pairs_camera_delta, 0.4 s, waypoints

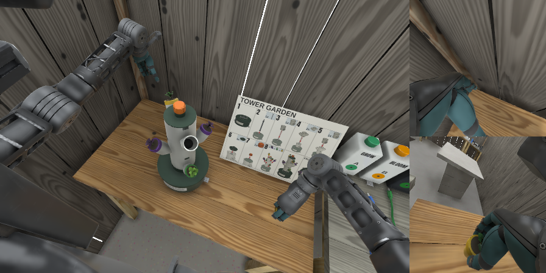R 281 270 685, -8 58 81, -77 48 -42, 40, tips 15 16 124, 24 71 126, 7 72 126, -10 42 56. L -232 -270 848, 25 72 65, 48 49 -73, 96, tips 16 17 120, 21 -108 123, 4 -112 123, -12 -112 119. Base. Camera 779, 5 -61 -79

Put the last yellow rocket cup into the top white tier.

R: position x=-104 y=-98 z=-55 rotation rx=+6.9 ry=-5.5 rz=+0.4 grip=-15 thumb thumb_x=+1 thumb_y=+15 thumb_z=-3 index index_x=-1 index_y=-7 index_z=-1 middle middle_x=+0 middle_y=-9 middle_z=-2 ring ring_x=+0 ring_y=+0 ring_z=+0 | L: position x=-1 y=+0 z=+0 thumb thumb_x=+0 thumb_y=+1 thumb_z=+0 index index_x=+1 index_y=-4 index_z=-2 middle middle_x=+0 middle_y=-1 middle_z=+0 ring ring_x=+0 ring_y=+0 ring_z=+0 | base forward=+0 left=+0 turn_left=+0.0
